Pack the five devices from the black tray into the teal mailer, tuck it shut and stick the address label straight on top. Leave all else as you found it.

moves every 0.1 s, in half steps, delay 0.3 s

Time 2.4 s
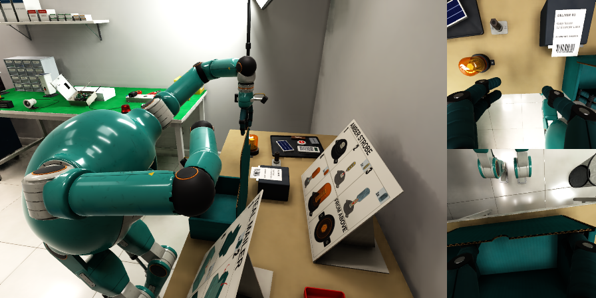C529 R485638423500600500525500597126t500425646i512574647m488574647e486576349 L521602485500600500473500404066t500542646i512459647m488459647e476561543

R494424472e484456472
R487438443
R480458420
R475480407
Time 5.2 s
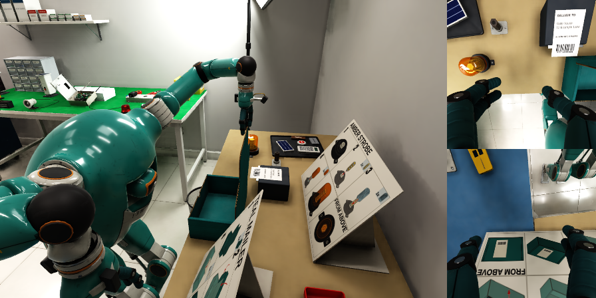C529 R453612309500600501525499597126t500425646i512574647m488574647e381561291 L521601485500600500473500404066t500542646i512459647m488459647e476560543

B500505499
B501509498
B501514498
B501519497
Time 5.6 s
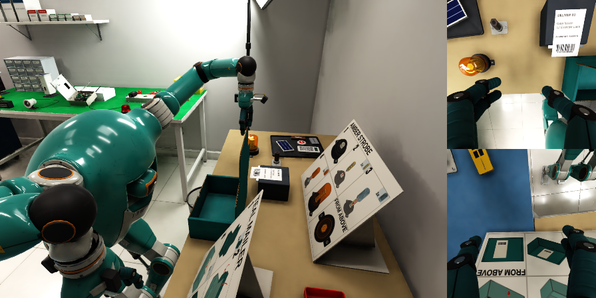C529 R453612309500600500525500597126t500425646i512574647m488574647e381561291 L522601485500600500473500404066t500542646i512459647m488459647e476560543

B502523496
B502526495
B502529495
B502531494
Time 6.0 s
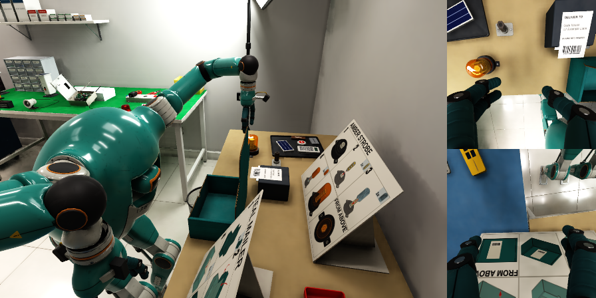C529 R454612315500600500526500597126t500425646i512574647m488574647e382561297 L524601491500600500472500404066t500542646i512459647m488459647e478560548

B503533494
B503535494
B503537494
B503537493
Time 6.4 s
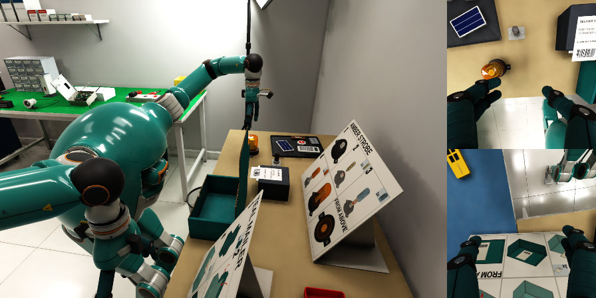C529 R457612326500600500528500596126t500425646i512574647m488574647e384561309 L530601501500600500471500404066t500542646i512459647m488459647e484560558

B503537493
B503536494
B502535494
B502533494
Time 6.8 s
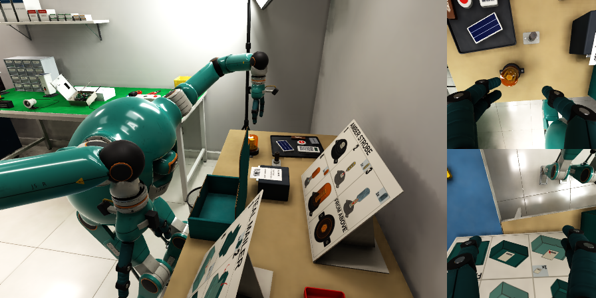C529 R461612342500600500530500595126t500425646i512574647m488574647e388561328 L538602515500600500469500405066t500542646i512459647m488459647e495560575

B502530495
B502527495
B502524496
B502521496
